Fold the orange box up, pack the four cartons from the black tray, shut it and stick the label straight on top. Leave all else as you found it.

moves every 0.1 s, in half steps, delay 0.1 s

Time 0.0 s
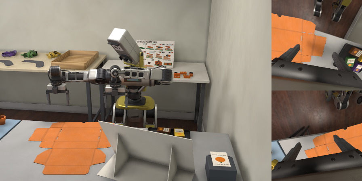C521 R382683667500600500600500493110e370659731 L475674636500600500600500494110e546628649

hold
R500496500 L500496500
R500488500e500488500 L500488500e500488500
R500476500e500474500 L500476500e500474500
R500466500e500464500 L500466500e500464500
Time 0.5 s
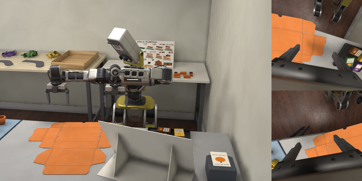C521 R382681667500600500600500493110e370658731 L475672636500600500600500494110e546627649

R500456500e501460498 L500456500e500460500
R500446500e500454496 L500446500e499454502
R500452500e499456497 L499452502e499456502
R500460500e500460500 L499458502e500460500
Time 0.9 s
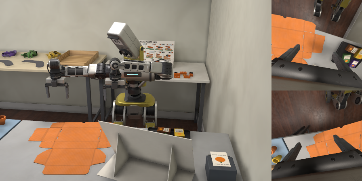C521 R382670667500600500600500494110e370649731 L475661636500600500600500494110e545619649

R500460500e500460500 L500462500e500460500
R500462500e500460500 L500462500e500460500
R500462500e500460500 L500462500e500460500
R500460500e500460500 L500460500e500460500
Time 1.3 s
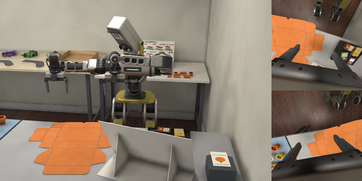C521 R382662667500600500600500493110e370640730 L475653636500600500600500494110e545610649

R500460500e500460500 L500462500e500462500
R500460500e500462500 L500460500e500462500
R500464500e500462500 L501462498e500462500
R500464500e500462500 L500464500e500462500
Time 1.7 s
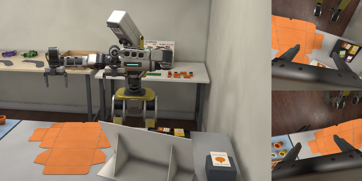C521 R382653667500600500600500493110e370631730 L475644636500600500600500494110e545601649

R500464500e500462500 L500464500e500462500
R500462500e500462500 L500462500e500462500
R500464500e500464500 L500462500e500462500
R500462500e500464500 L500462500e500462500
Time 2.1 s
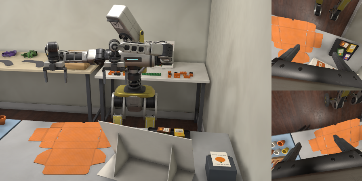C521 R382645667500600500600500493110e370623731 L475636636500600500600500494110e545593649

R500464500e499462502 L500466500e501464498
R500472500e500462504 L500472500e502466496
R500484500e500476504 L500484500e501476498
hold
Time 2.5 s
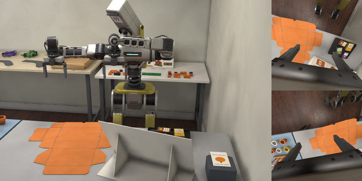C521 R382638667500600500600500493110e370614731 L475629636500600500600500494110e546584649

hold
hold
hold
hold
B498500498
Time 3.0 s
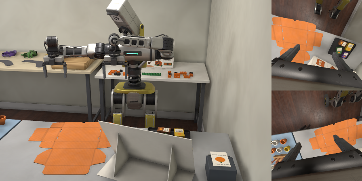C521 R382638667500600500600500493110e370614731 L475629636500600500600500494110e546584649

B492500489
B481500476
R498500506 L498498504 B469501462
B459502450
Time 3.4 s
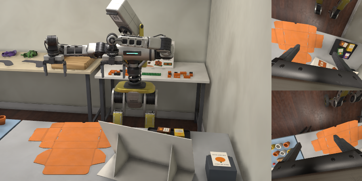C521 R379638678500600500599500489110e370614739 L471629642500600500599500489110e543584651

R499498506 L498498504 B451503439
L499498502 B445503432
B442504428
B441504427
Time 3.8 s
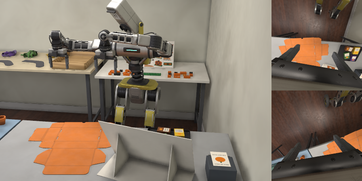C521 R374638724500600500595500470110e376614783 L457629671500600500596500470110e530584665

B443504428
B446504433
B452503440
B460502450
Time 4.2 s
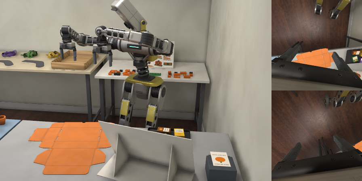C521 R379638776500600499587500451110e394614833 L450629706500600500587500451110e519584685

B470501461
B481501475
R500500496 B493500489
R499500493 L501502494 B507500494
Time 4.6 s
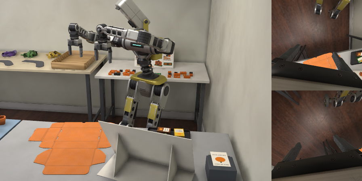C521 R386638800500600499581500442110e409614859 L449629724500600500582500442110e515583697

L500502496 B523499488
B538499477
B548499470
R498502499 B553499467
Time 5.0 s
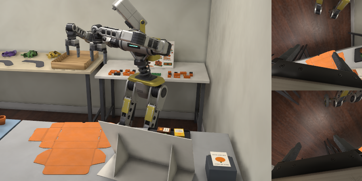C521 R379638796500600500578500438110e406614856 L438629717500600500579500438110e506584690

B551498468
B544498473
B530499481
B514500491
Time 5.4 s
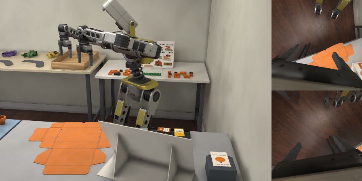C521 R366638792500600500573500431110e399614850 L418629708500600500573500432110e483584675

B507500502
B513500513
B527501523
R495502491 B540501532
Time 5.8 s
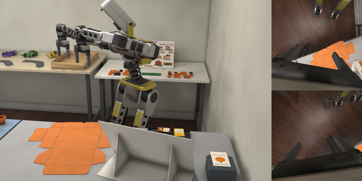C521 R361638784500600499574500433110e391614841 L416628701500600500575500433110e479584667

L499502493 B551502540
B558502546
B562503549
B563503551
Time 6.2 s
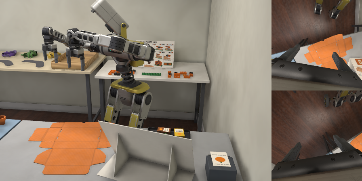C521 R347638751500600500582500442110e373614817 L410629676500600500582500443110e477584653

B562503550
B559502547
B553502542
B543502535
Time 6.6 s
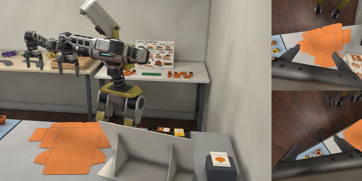C521 R333638708500600500589500455110e350614776 L407629643500600500589500455110e477584630

B532501526
B520500517
R499500506 B508500507
L498500504
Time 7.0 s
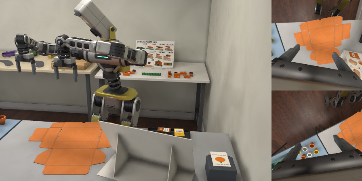C521 R330638687500600500592500461110e339614752 L408629627500600500592500462110e479584617

L500498504
hold
hold
hold
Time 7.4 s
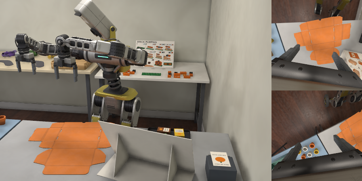C521 R330638688500600500592500461110e339614752 L408629628500600500592500462110e479584617

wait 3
R500502500
R501504498
R501508498499500497500
R503510497
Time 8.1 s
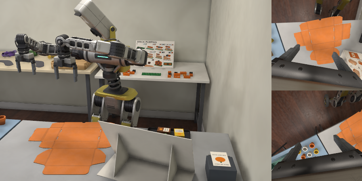C521 R330638687500600500592500461110e339614752 L408629628500600500592500462110e479584617

R503512497499502497500
R504512495499502497500e502514496
R505514493498500495500e500516496
R505516489498500495500e500512500
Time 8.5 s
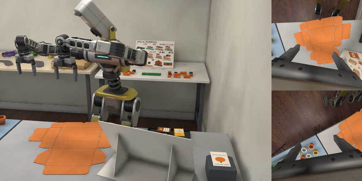C521 R331641686502600499592497461110e339616752 L408629628500600500592500462110e479583617

R507520490498500495500e500512496
R509522489498500495500e500514496
R511522485496500494500e500514496
R513524484496498494500e499516491
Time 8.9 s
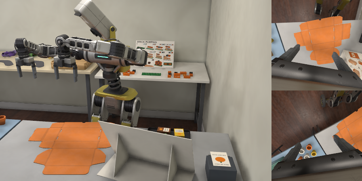C521 R332645684506600497592493461110e339618751 L408629628500600500592500462110e479584617

R515526480496498494500e499518491
R518526477497498492500e498520488
R519526476497496492500e497518486
R520526474497496492500e497518486
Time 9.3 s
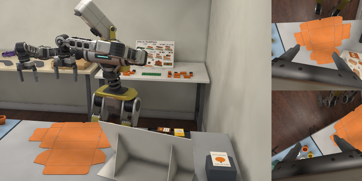C521 R335650680511599495592488462110e339622749 L408629628500600500592500462110e479583617

R523526471496496494500e497518481
R527524468496494494500e496516479
R529524467496492494500e496516479
R532524466496492494500e496516474
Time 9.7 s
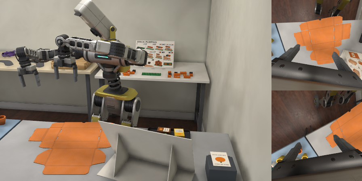C521 R340656674516598493592482466110e338625745 L408629628500600500592500462110e479584617

R533522464496492494500e496516474
R533518464498490495500e494508469
R535518465497490497500e494506467
R535516465497490497500e495504472
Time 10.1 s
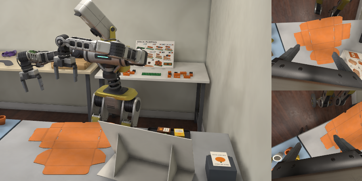C521 R348661665521597493594478474110e337628738 L408629628500600500592500462110e479584617

R536514467499488497500e494500469
R533512468498488499500e494494469
R532512470499490502500e494492469
R529510473499490502500e494490467
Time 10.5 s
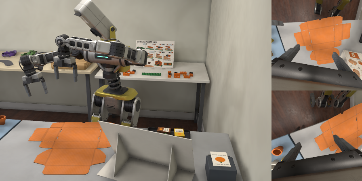C521 R355664659523597493595476481110e336628732 L408629628500600500592500462110e479583617

R527508477499488502500e495488472
R525508478500490504500e495484472
R521508481499490506500e496480470
R518506484500492504500e497480472
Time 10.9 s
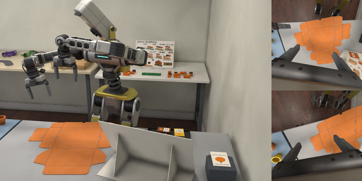C521 R361666653521598495597479489110e335626725 L408629628500600500592500462110e479583617

R514506487500492504500e498480475
R512506488501492507500e497484481
R510504491501494507500e499480478
R508504492501494507500e497480486
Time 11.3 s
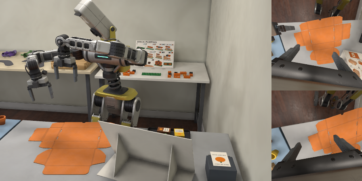C521 R364667650516599497598483495110e334622720 L408629628500600500592500462110e479583617

R505504493501494507500e498480484
R502502494502496505500e498482488
R500502496500498504500e499486493
R499502497500498504500e500484489
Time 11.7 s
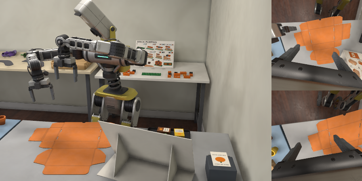C521 R365668649512599499599488499110e333618717 L408629628500600500592500462110e479583617

R498502499502498505500e500486489
R499500497500498504500e500490496
R498502499500498504500e500490496
hold
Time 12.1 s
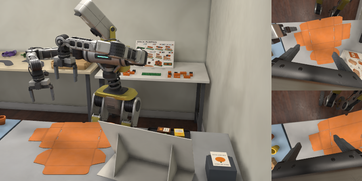C521 R365669648508600500600492500110e333615715 L408629628500600500592500462110e479583617

hold
hold
hold
R509512499 L508536497498520504500
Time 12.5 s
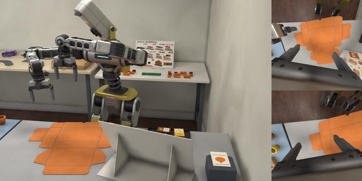C521 R365669648507600500600493501110e333614715 L408629628500600500592500462110e479584617

R517528501500500500493 L516574494495540507500
R523538501 L521600492494552508500
R526544500500500500488 L521610492493558510497
R530550502 L523614492493560510500e542560472
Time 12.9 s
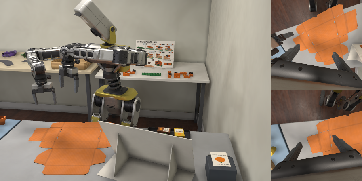C521 R370676648507600500600493501091e334617713 L412648626493600497572503431107e486595610

R530552502500500500488 L524614491493562510500e544556478
R528554501 L524614491493562510500e543562481
R523556501500500500487 L525614493493562510497e539564486
R518556499e501512492 L522614494493562512500e539562491
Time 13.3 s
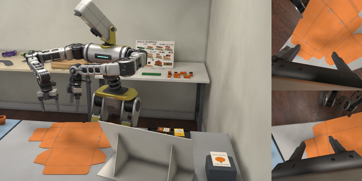C521 R375687648507600500600493501067e334620710 L416670624485599497538503408104e492605607

R513554501e505518489 L519614495493558512500e532562496
R509548499 L517612496495540507500e522560501
R504544500 L512608497497522503500e507556505
R502540501 L505592498
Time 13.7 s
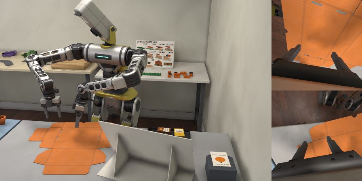C521 R378698648507600500600493500066e336624707 L421695623478598500503501400104e499618606

R500534500498500499497 L500576500499502502500
R500526500 L500558500
R500520500500500500500 L502544501500500500500
R500512500 L500524500
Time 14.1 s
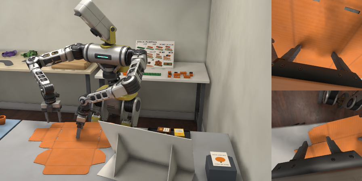C521 R378705648507600500600493501063e336627706 L421710623477597500501500400104e498628608

R498506499
hold
hold
hold
hold
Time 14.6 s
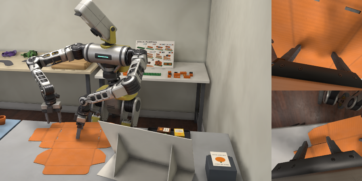C521 R378706649507600500600493501063e337628706 L421710623477597500501500400104e498629608

R502514501
R504526502
R504528502
R503520499
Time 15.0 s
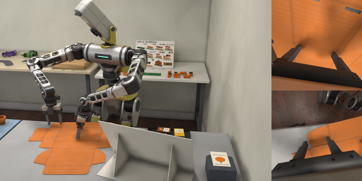C521 R378710649507600500600493501063e337630705 L421710623477597500501500400104e498629608

R509512499
R513502499501500498500
R515492500
R513476499501500494500
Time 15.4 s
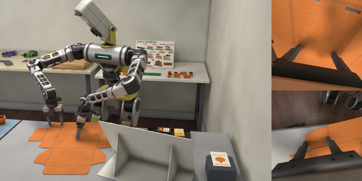C521 R380711649506600500600494500064e338631705 L421710623477597500501500400104e498629608

R524448499499500487500
R531440498501498483500
R503494499
R468554499502498496500e501510507
